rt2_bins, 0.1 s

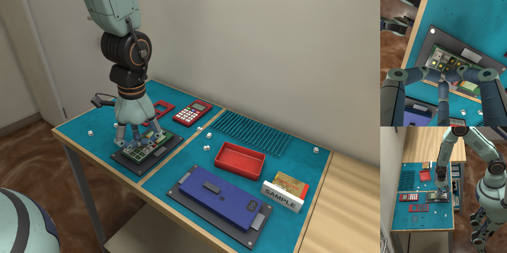R 350 -6 47, 1 0 -100, 100 -5 1, 10, tips 0 -14 133, 10 6 132, -12 7 132. Base. Camera 34 -376 471, 66 44 -61, 58 -81 4

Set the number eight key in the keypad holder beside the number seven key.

0 127 127 126 128 127 131 255 128 128 128 128 128 128 128 128 128 128 128 128
